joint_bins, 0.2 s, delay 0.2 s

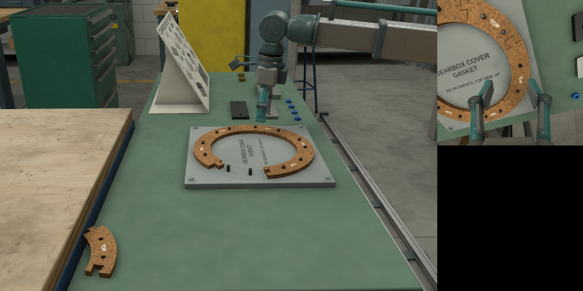R joints 17 94 119 117 0 -89 0, 731 -207 78, 8 -2 -100, -29 -96 -1, 60. Torso joints 616. Base. Camera 870 862 473, -2 -91 -42, -100 2 0

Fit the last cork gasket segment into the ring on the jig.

113 127 131 131 128 144 97 159 128 128 128 128
